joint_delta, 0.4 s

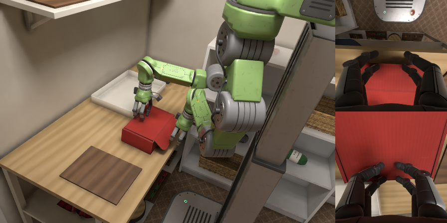R joints -19 -9 41 64 144 118 70, 458 -53 106, -1 7 -100, 1 100 7, 24, tips 18 -22 148, 18 18 146, -18 18 146, -18 -19 147. L joints -61 -33 42 80 22 -99 2, 257 -49 55, 18 -3 -98, 1 100 -3, 55, tips 19 36 146, 18 -36 146, -18 -36 147, -18 35 146. Torso joints 811. Base. Camera 43 831 854, 25 -77 -59, -91 -39 13

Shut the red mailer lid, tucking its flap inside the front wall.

R566613450427585461464497t500503499i500500500m500500500r500501500 L462448540542538452551501t500500500i500500500m500500500r500502501 B500500500
